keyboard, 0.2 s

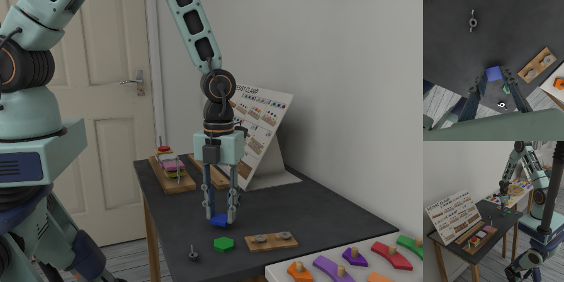R 11 345 665, 0 100 0, 91 0 -42, 37. Base. Camera 386, -1 26 96, 100 3 0

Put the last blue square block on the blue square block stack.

> a12 r24 w25 q3 x6
